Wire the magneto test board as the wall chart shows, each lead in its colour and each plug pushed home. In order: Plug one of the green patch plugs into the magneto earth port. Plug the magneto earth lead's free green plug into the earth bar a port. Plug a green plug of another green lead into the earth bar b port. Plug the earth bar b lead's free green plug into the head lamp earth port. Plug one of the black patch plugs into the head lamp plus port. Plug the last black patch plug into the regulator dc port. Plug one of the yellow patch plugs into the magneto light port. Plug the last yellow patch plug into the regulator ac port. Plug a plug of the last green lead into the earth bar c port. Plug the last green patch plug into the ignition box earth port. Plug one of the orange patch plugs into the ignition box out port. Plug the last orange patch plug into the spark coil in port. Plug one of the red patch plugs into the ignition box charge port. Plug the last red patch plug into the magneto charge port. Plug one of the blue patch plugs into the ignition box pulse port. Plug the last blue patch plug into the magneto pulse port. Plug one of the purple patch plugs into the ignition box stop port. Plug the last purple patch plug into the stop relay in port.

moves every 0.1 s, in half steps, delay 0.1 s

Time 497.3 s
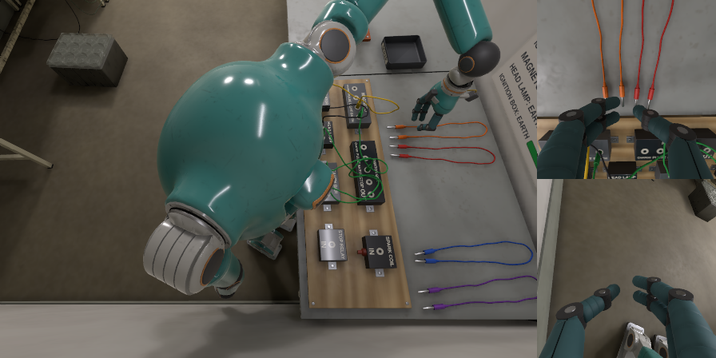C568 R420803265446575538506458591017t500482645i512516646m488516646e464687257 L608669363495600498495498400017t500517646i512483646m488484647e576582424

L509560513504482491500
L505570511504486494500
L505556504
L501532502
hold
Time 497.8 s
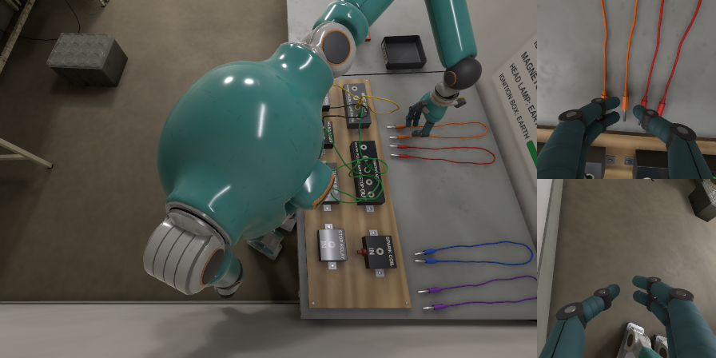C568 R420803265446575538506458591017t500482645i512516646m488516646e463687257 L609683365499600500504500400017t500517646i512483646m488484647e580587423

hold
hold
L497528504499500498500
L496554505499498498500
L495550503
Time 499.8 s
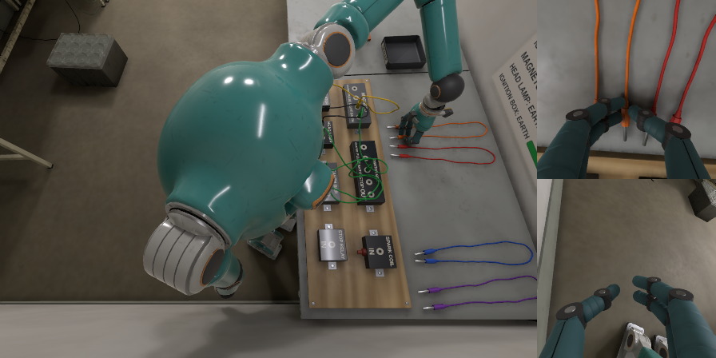C568 R420803265446575538506458591017t500482645i512516646m488516646e464687257 L609693365500600500505500400004t500510644i512490646m488487646e582591421

L498446496i500511495m500512495
L495432494499504503500t500486494
L493422490497518508500i500510496m500512496
L490420485497532515500t500487494
L487424480493540522500
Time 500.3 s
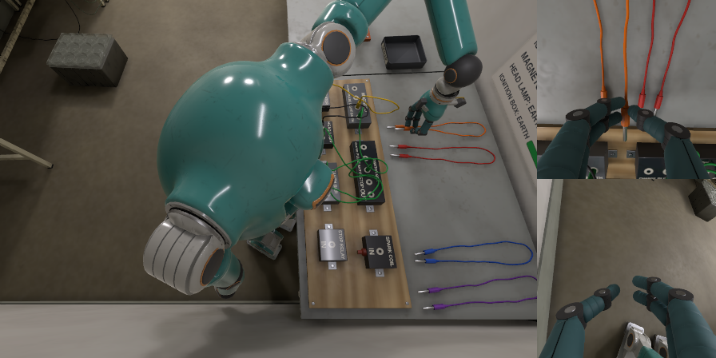C568 R420803265446575538506458591017t500482645i512516646m488516646e464687257 L607674363495600498492498400005t500510645i512490646m488487647e577584424

L485432476489546523500
L484440472488552524500m500511495
L484450472486554525500
L483458471481552525500
L482460469477552525500
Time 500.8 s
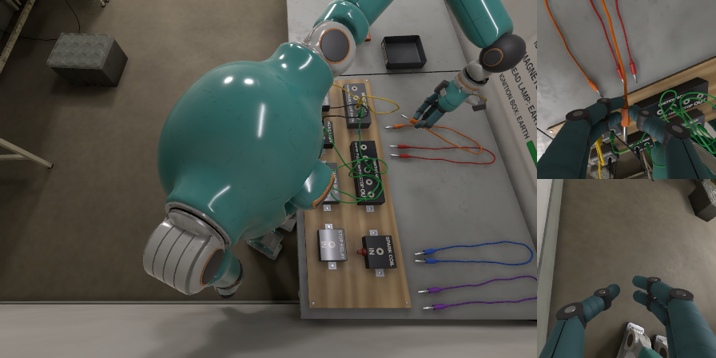C568 R420803265446575538506458591017t500482645i512516646m488516646e464687257 L602659357473596495454482413005t500510645i512490646m488487647e579583422

L482468469474552524500
L480472470472552523500
L480476470469550523500e524510477
L479480468467550524500e526510476
L478484466464548523500
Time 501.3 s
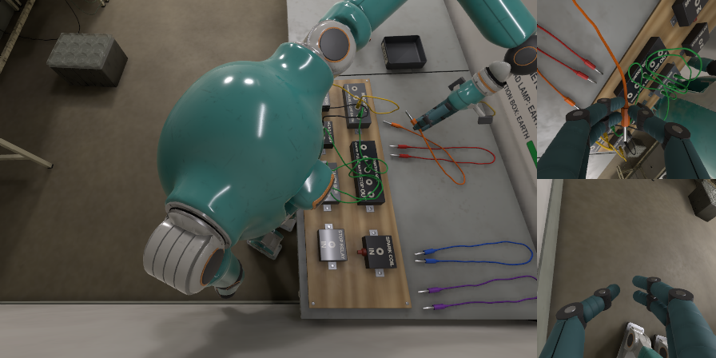C568 R420803265446575538506458591017t500482645i512516646m488516646e463687257 L596651348449585490428451452005t500510645i512490646m488487647e585586417

L478488466462546522500
L479490468459544521500
L479492468456542520500
L478496466453540522500
L477500464452538520500
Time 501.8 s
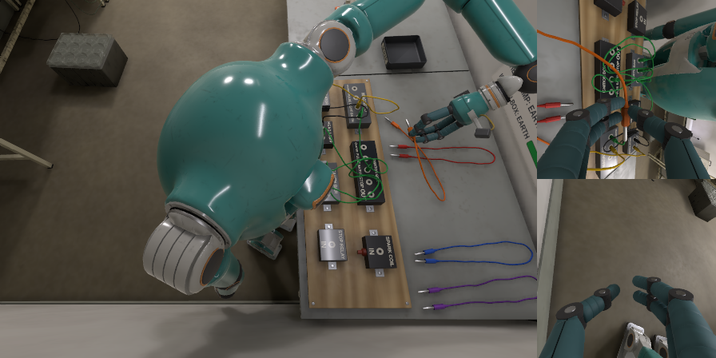C568 R420803265446575538506458591017t500482645i512516646m488516646e463687257 L589647338426566486433427513005t500510645i512490646m488487647e593594409

L477504464449534519500
L476506465447532520500
L476508465447530520500
L477512464446528518500
L477516464444524517500e512550471
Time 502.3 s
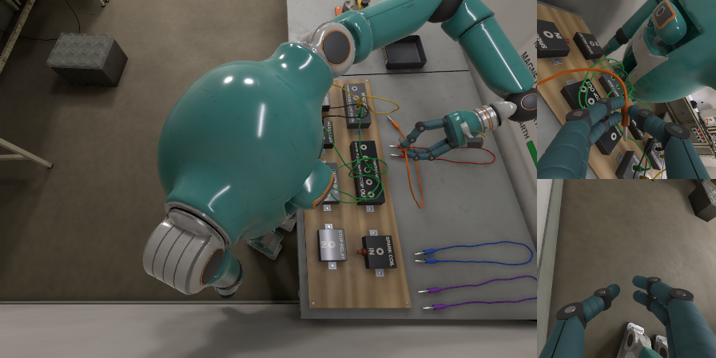C568 R420803265446575538506458591017t500482645i512516646m488516646e463687257 L582648329411542484458436564005t500510645i512490646m488487647e598606402

Re503500501 L476520465442520518500e510552472
L475524464442518518500
L475530464441516517500
L475534464443512516500
L476540465446508517500
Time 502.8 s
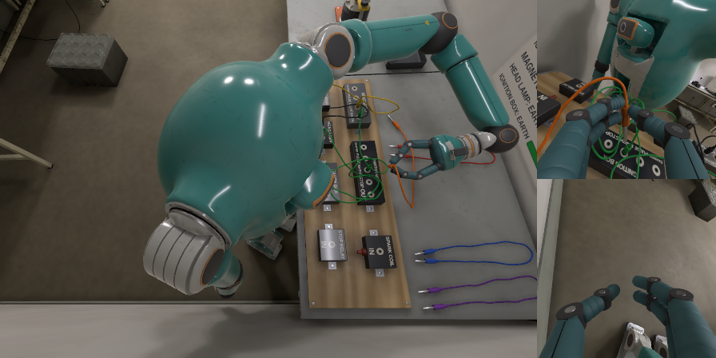C568 R420803265446575538506458591017t500482645i512516646m488516646e464687257 L575654319403517482478475594005t500510645i512490646m488487647e599624394

L478542471454504515500
L484538477464502509500
L491522487479502504500
L495508496
hold
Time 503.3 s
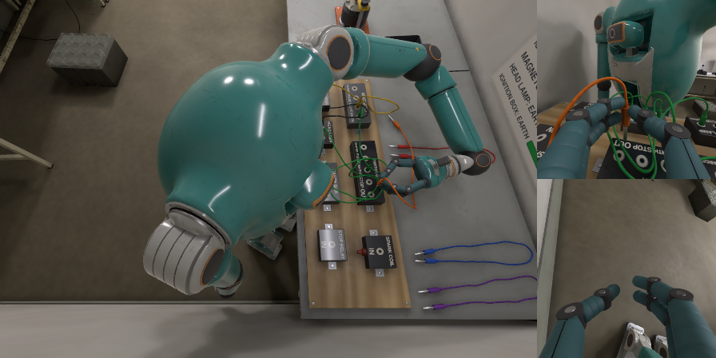C568 R420803265446575538506458591017t500482645i512516646m488516646e464687257 L572661314402504482482501598005t500510645i512490646m488487647e597636388

hold
hold
hold
hold
L496514493496500502500
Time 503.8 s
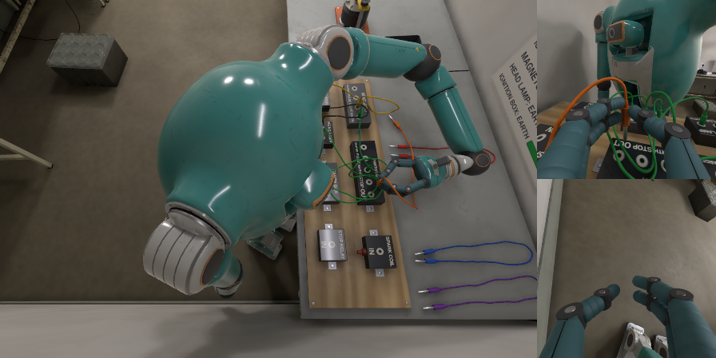C568 R420803265446575538506458591017t500482645i512516646m488516646e463687257 L572662314402504482482500598005t500510645i512490646m488487647e597636388

L492526488495500503500
L493522490
hold
hold
hold
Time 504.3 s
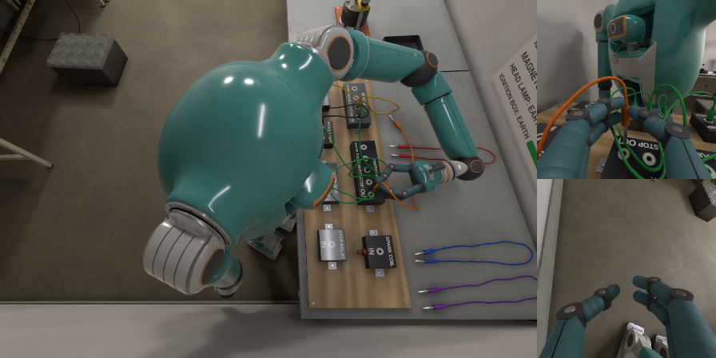C568 R420803265446575538506458591017t500482645i512516646m488516646e463687257 L570665312402503482482502598005t500510645i512490646m488487647e596639386

hold
hold
L496504505497500499500e502494504
L491508509495500498500
L491516509
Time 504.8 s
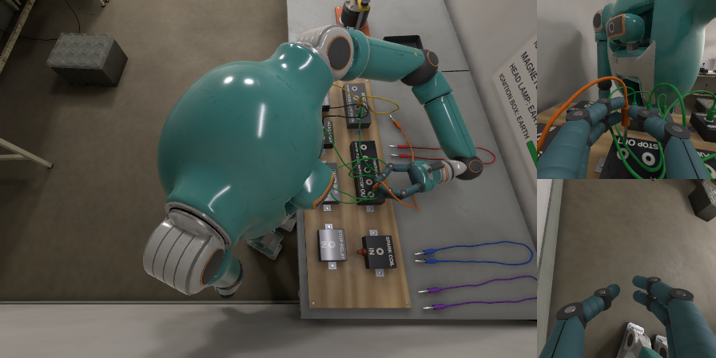C568 R420803265446575538506458591017t500482645i512516646m488516646e463687257 L570666313402503482482504598005t500510645i512490646m488487647e596638387

L494522505
L502520499
L510514493
L519506488
L526502485
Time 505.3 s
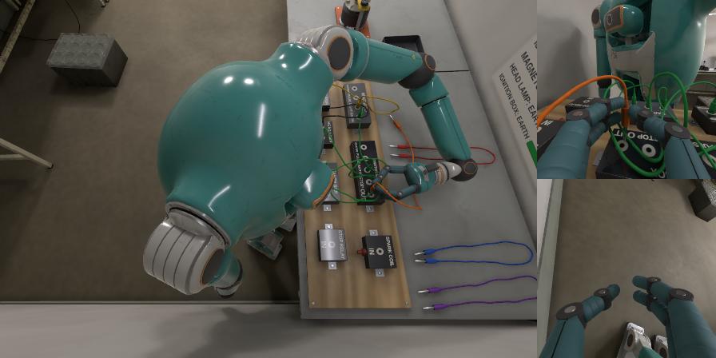C568 R420803265446575538506458591017t500482645i512516646m488516646e463687257 L571670312402503482482505598005t500510645i512490646m488487647e596641384

L528500484
L528500485
L528500485
L523498488
L508496494
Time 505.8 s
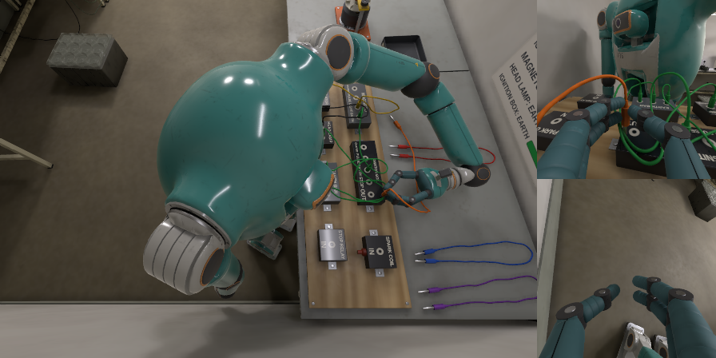C568 R420803265446575538506458591017t500482645i512516646m488516646e463687257 L578670308402503482482505598005t500510645i512490646m488487647e597641377

L490494503
L475488513
L466482517
L467482515e498486532
Re501500502 L474484511e501486524
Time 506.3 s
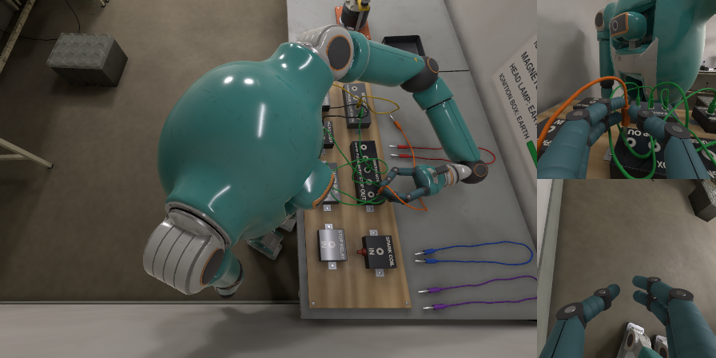C568 R420803265446575538506458591017t500482645i512516646m488516646e463686257 L572667311402503482482505598005t500510645i512490646m488487647e596639384

L488490506
hold
hold
hold
L504514500t500485493i500512495m500513495
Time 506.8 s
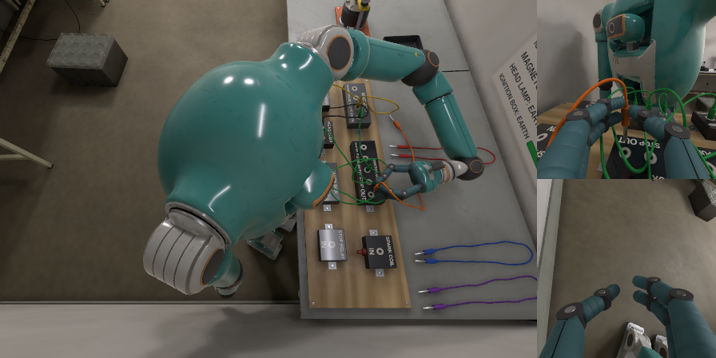C568 R420803265446575538506458591017t500482645i512516646m488516646e463687257 L571666312402503482482505598005t500510645i512490646m488487647e596638386

L507528501501502502500t500483492i500513494m500515494
L502528499i500514494
L495520498
L492514497
L495512498
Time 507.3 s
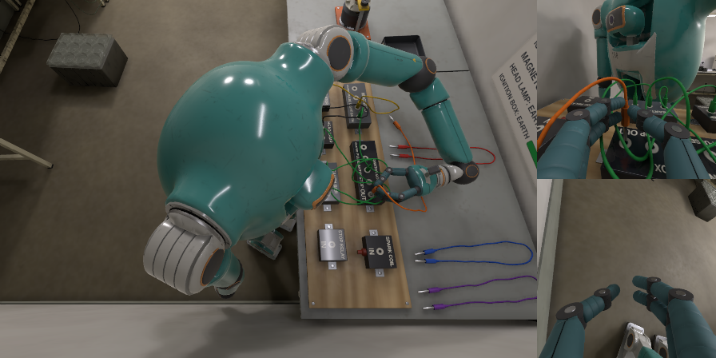C568 R420803265446575538506458591017t500482645i512516646m488516646e463687257 L570671312402502483483504598004t500510645i512490646m488487647e595642383

L503514501
L511518503
L511522503
L505512502t500490495i500509496m500509496
L498508501499500498500t500505504i500498502m500497503
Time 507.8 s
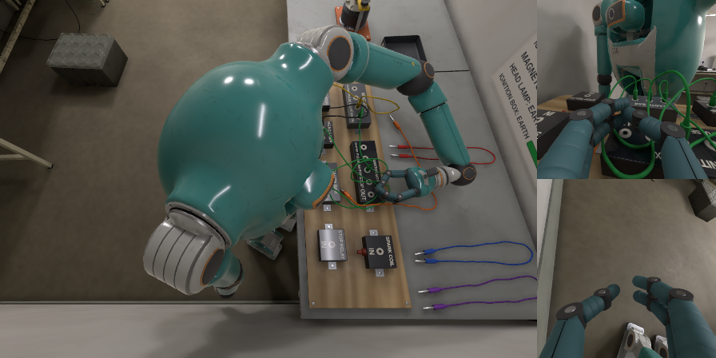C568 R420803265446575538506458591017t500482645i512516646m488516646e463687257 L572675312402502483483504598000t500501641i512496644m488496644e595643382

L498506501500500496500t500504504i500500502m500499503
L497502499m500501502
L497500499500500496500t500499500i500502500m500502500
L498500501501500497500t500490495i500508496m500508496
Lt500494498i500505498m500505498
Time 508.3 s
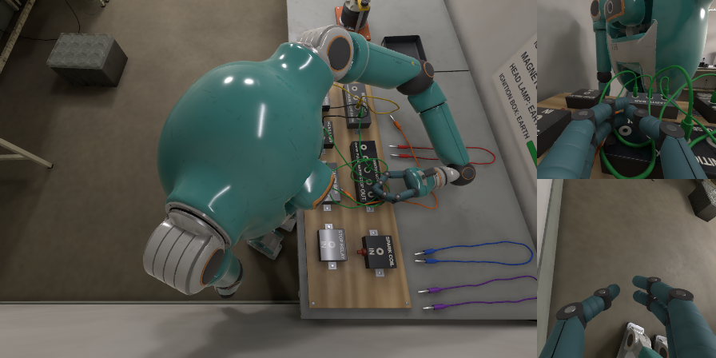C568 R420803265446575538506458591017t500482645i512516646m488516646e463687257 L571676312402505483483505598000t500504644i512496646m488495646e595643382

Lt500499500i500501500m500501500
L503500501t500501500m500499500
L510498502t500505501i500496500m500496500
L521492503t500511501i500491500m500491500
L536482504t500512501i500489500m500490500
L546470506500500491500
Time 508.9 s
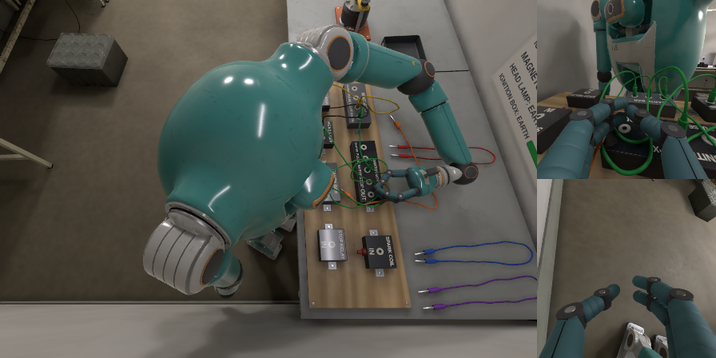C568 R420803265446575538506458591017t500482645i512516646m488516646e463687257 L573675312402505483483504598000t500508645i512492646m488492646e595642382

L544456502502500474500
L535448498504502460500t500502500
L530446493506502450500
L526450489506502445500
L522456486507502443500e517420516
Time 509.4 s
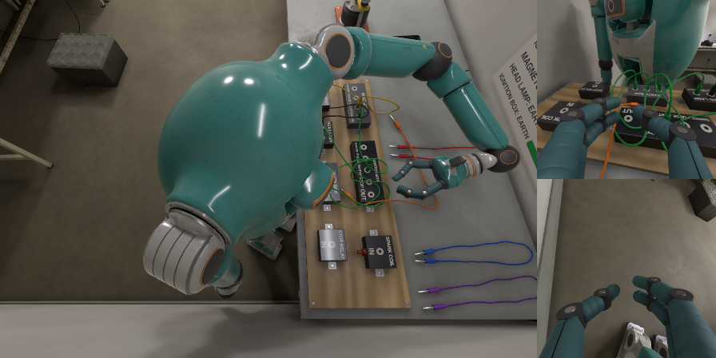C568 R420803265446575538506458591017t500482645i512516646m488516646e463687257 L585663312409537484486506599016t500517645i512484646m488484646e602625385

L519462484506502441500
L516468483507502438500
L514478479507504438500
L515490477508504440500
L514504475509504439500
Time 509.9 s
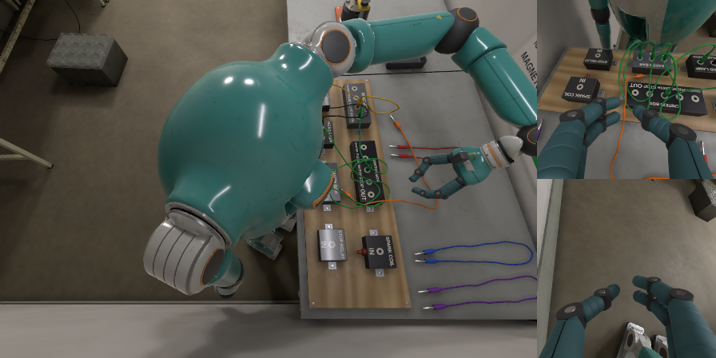C568 R420803265446575538506458591017t500482645i512516646m488516646e464687257 L590656308438578489492507599016t500517645i512484646m488484646e604610386

L512518476510504441500
L512538476508504446500
L511558477509504451500
L508572480506504459500e505516461
L506580486503504471500e503526471
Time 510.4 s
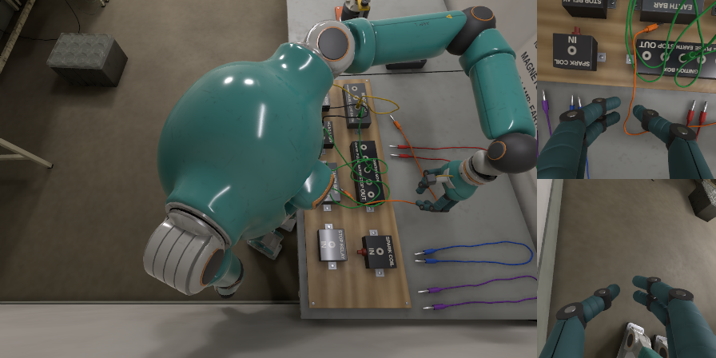C568 R420803265446575538506458591017t500482645i512516646m488516646e464687257 L594664302486599498498502600016t500517645i512484646m488484646e606606378

Re499500498 L505576493502502486500e500532482
L504566498502500495500
L502544499
L498524501
hold
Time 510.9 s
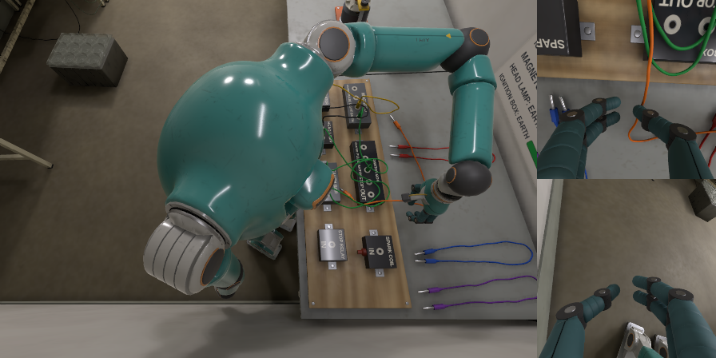C568 R420803265446575538506458591017t500482645i512516646m488516646e464687257 L596683300500600500499500600016t500517645i512484646m488484646e606614373

hold
L499486503
L497476504500502500500
L493474513500504500500
L489478522500504500500
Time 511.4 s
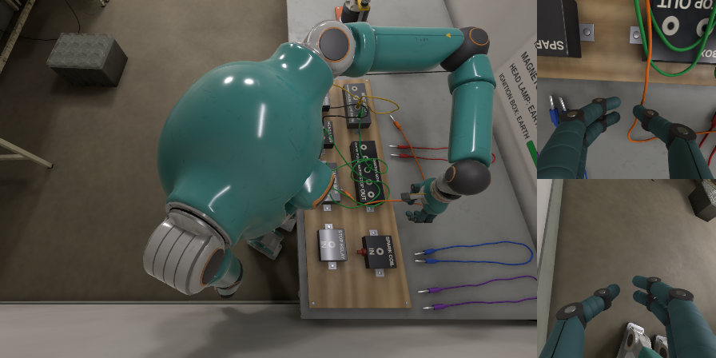C568 R420803265446575538506458591017t500482645i512516646m488516646e464687257 L595680300500600500500500600016t500517645i512484646m488484646e606611375

L485492523500504500500
L486510521500504500500
L492520515500504500500
L497522508
L499524503
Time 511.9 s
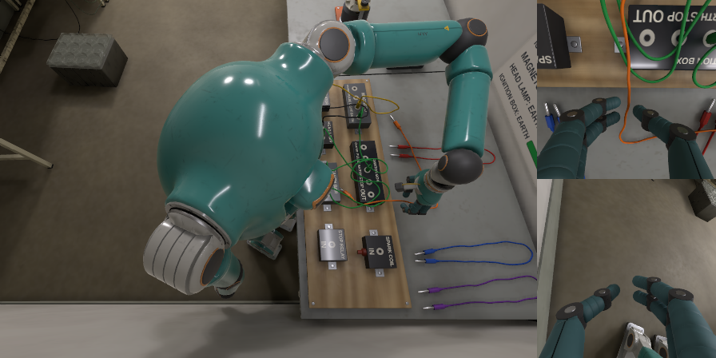C568 R420803265446575538506458591017t500482645i512516646m488516646e464687257 L592681305500600500504500600016t500517645i512484646m488484646e606612379

L500522500
L500514500
hold
hold
Lt500496500i500504500m500503500
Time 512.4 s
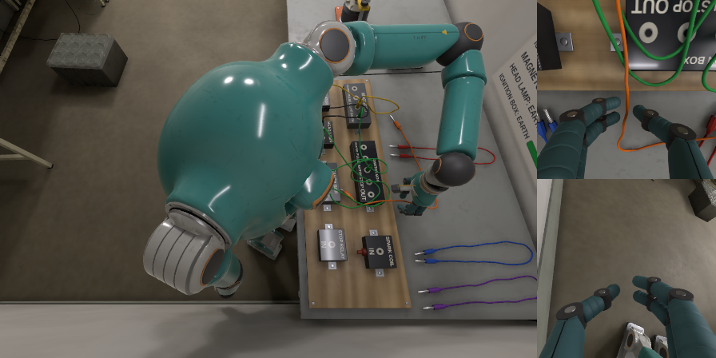C568 R420803265446575538506458591017t500482645i512516646m488516646e464687257 L592684306500600500504500600016t500517645i512484646m488484646e605614379

Lt500495500m500504500
Lt500495500i500504500m500504500
Lt500495500i500505500m500504500
Lt500495500m500504500
Lt500495500i500505500m500504500
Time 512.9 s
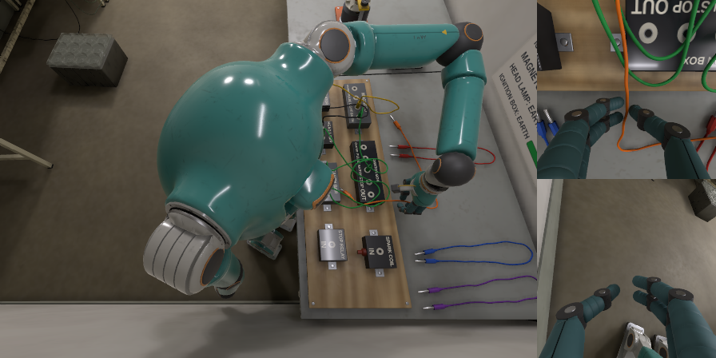C568 R420803265446575538506458591017t500482645i512516646m488516646e464687257 L592684306500600500504500600003t500510646i512490646m488489646e605614379

Lt500495500i500505500m500505500
Lt500494500i500505500m500505500
Lt500494500i500506500m500506500
Lt500498499i500507499m500507499
Li500508499m500508499
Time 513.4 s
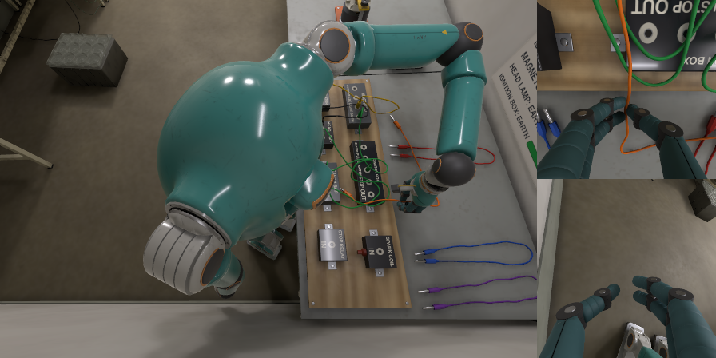C568 R420803265446575538506458591017t500482645i512516646m488516646e464687257 L592684306500600500504500600000t500508648i512492648m488492648e605614379

Lt500492497i500506498m500505498
Lt500485494i500509495m500508496
Lt500480491i500512493m500511494
Lt500480491i500514493m500513494
Lt500482491i500513494
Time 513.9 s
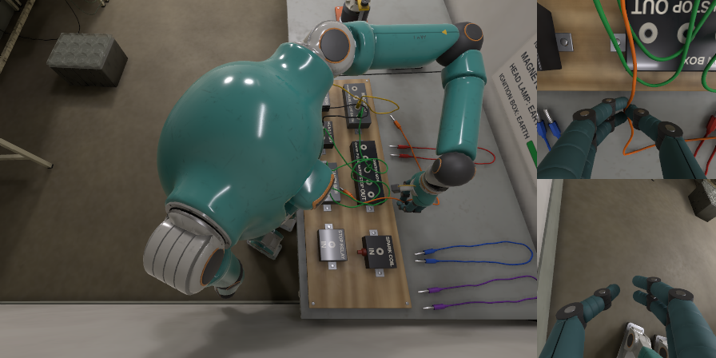C568 R420803265446575538506458591017t500482645i512516646m488516646e464687257 L592684306500600500504500600000t500506647i512495647m488494647e605614379

Lm500512494
hold
hold
hold
hold
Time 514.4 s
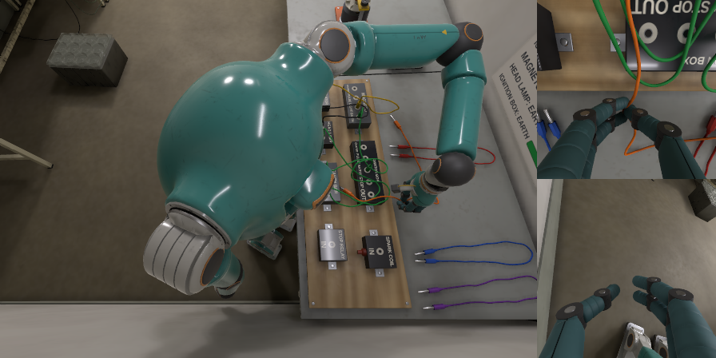C568 R420803265446575538506458591017t500482645i512516646m488516646e464687257 L592684306500600500504500600000t500504646i512496647m488495647e605614379

hold
L497488499
L493476499
L490462498
L487452497
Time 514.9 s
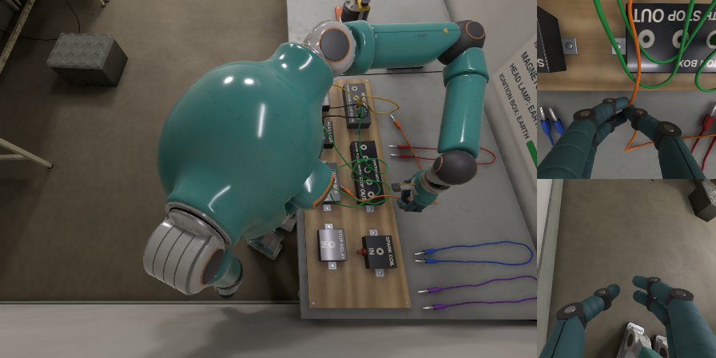C568 R420803265446575538506458591017t500482645i512516646m488516646e464687257 L591680305500600500504500600000t500504646i512496647m488495647e606612379

L485442497
L482436496
L480432497
L480434497
L481434494e502460490
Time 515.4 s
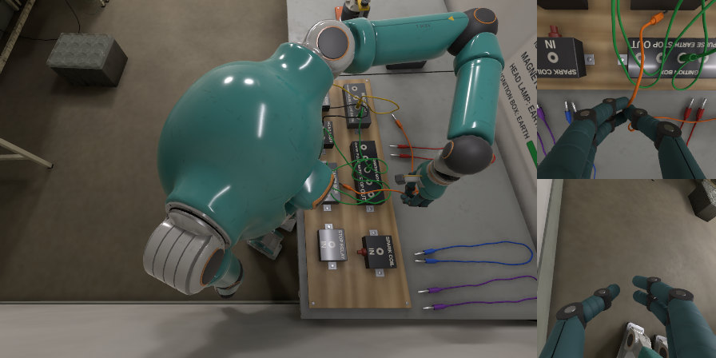C568 R420803265446575538506458591017t500482645i512516646m488516646e464687257 L586664305500600500504500600000t500504646i512496647m488495647e606605378

L481432494
L479430495
L480434497
L484434495
L487432493
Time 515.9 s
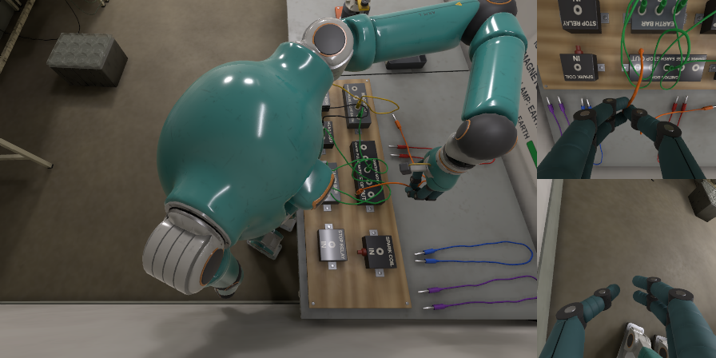C568 R420803265446575538506458591017t500482645i512516646m488516646e463686257 L581646304501600500504500600000t500504646i512496647m488495647e606595374

L492430493
L497432495
L508434494
L522436491
L541452492
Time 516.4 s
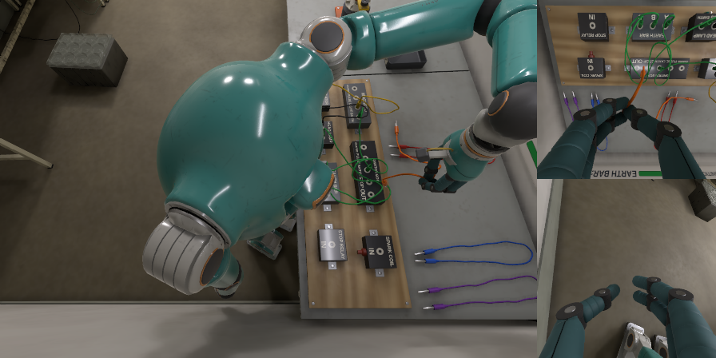C568 R420803265446575538506458591017t500482645i512516646m488516646e463686256 L581627302501600500504500600000t500504646i512496647m488495647e606586371

L555470494e494476510
L565490496e494476514
Re506502504 L568506497e497494513
L564524499500500500500e503514510
L559536501e503520510
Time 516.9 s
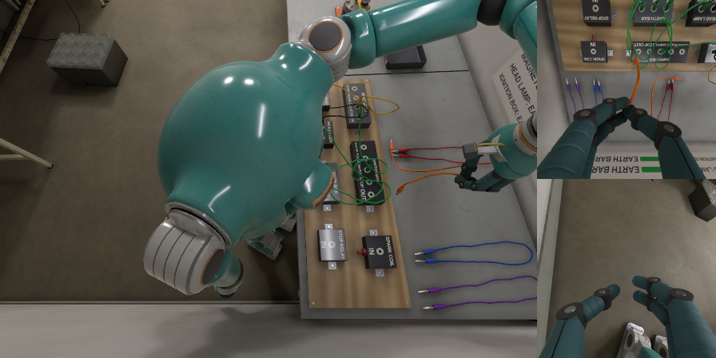C568 R420803265446575538506458591017t500482645i512516646m488516646e464687257 L599624300500600500504500600000t500504646i512496647m488495647e605582373

L552550505
L543554505
L536560509
L534560510
L533560512
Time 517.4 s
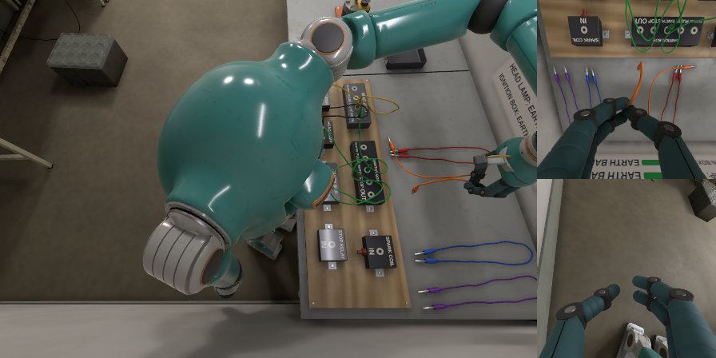C568 R420803265446575538506458591017t500482645i512516646m488516646e463687257 L610639302500600500504500600000t500504646i512496647m488495647e606590376

L533560512
L536560513
L537558515
L538556517
L539554518
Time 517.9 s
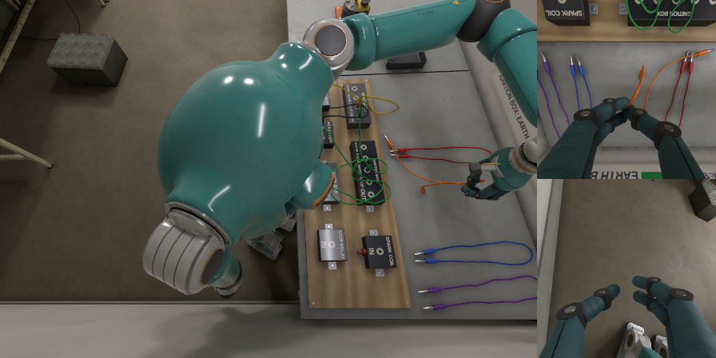C568 R420803265446575538506458591017t500482645i512516646m488516646e463687257 L619653305500600500504500600000t500504646i512496647m488495647e606596379

L541554519
L543554518
L541552519
L541552519
L541552519
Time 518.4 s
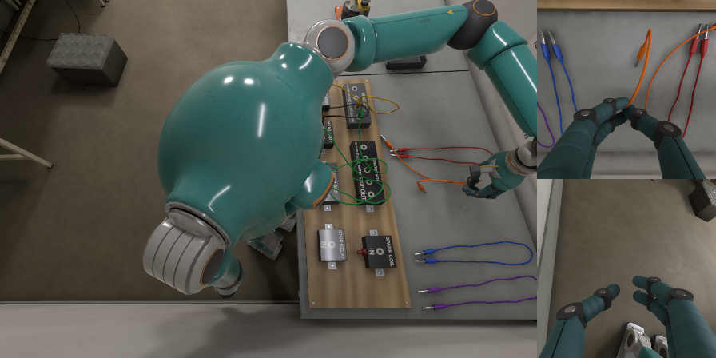C568 R420803265446575538506458591017t500482645i512516646m488516646e463686257 L631669311499600500504500600000t500504646i512496647m488495647e606604381

L543552518
L543552518
L541550519
L539546518
L532538515
